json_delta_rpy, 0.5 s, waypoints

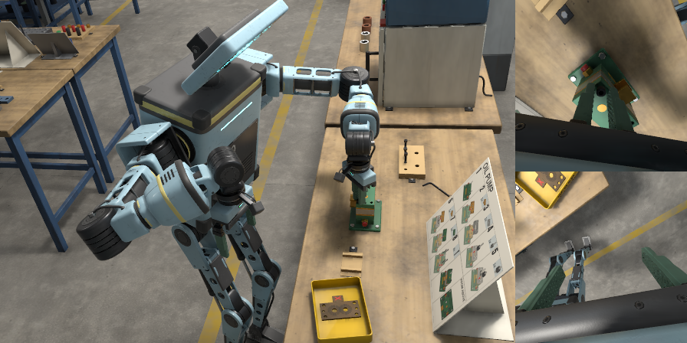R 340 -360 321, -1 0 -100, 0 -100 0, 110. L 451 117 112, 0 2 -100, -85 53 1, 19. Base. Camera 956 -1090 1196, -48 65 -59, 85 52 -11

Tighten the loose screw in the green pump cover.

{"right": {"position": {"x": 0.0, "y": 0.5, "z": 0.0}, "rotation": {"roll": 0.0, "pitch": -0.3, "yaw": -0.1}}, "left": {"position": {"x": 0.2, "y": -0.4, "z": 0.1}, "rotation": {"roll": -0.3, "pitch": -0.7, "yaw": 64.8}}, "base": {"forward": 0.1, "left": -0.4, "turn_left": 0.0}}
